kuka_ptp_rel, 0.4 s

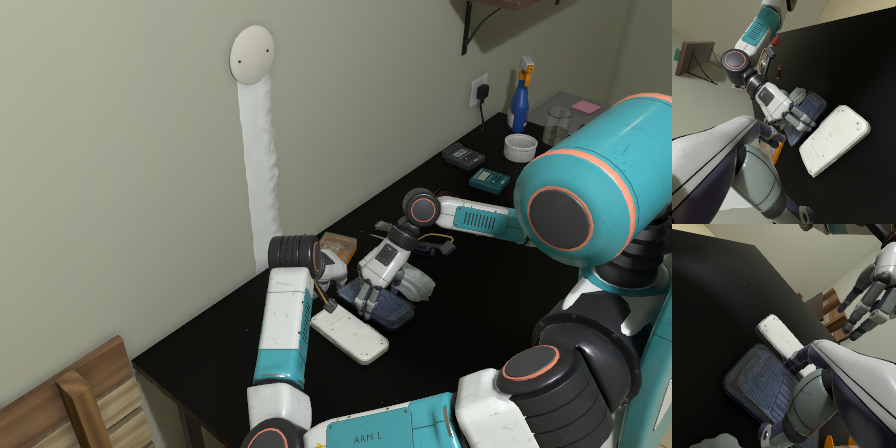R joints 43 39 -42 95 77 -71 -55, 524 -126 20, 13 -1 -99, 6 100 0, 74, tips 14 2 122, 23 92 122, 6 91 123, -8 28 64, -17 31 56. L joints 58 32 -51 102 69 -70 -43, 552 26 124, 34 0 -94, 0 100 0, 92, tips 15 6 122, 24 -100 120, 7 -101 123, -8 -31 78, -18 -32 70. Torso joints 339. Camera -84 690 959, 54 -60 -59, -75 -66 -1

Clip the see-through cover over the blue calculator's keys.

R: PTP_REL {A1 -0.11, A2 0.56, A3 0.34, A4 1.60, A5 0.01, A6 -0.17, A7 1.09}
R: GRIP(59.1)
L: PTP_REL {A1 -0.02, A2 0.08, A3 0.02, A4 0.23, A5 -0.05, A6 -0.02, A7 0.13}
L: GRIP(91.9)
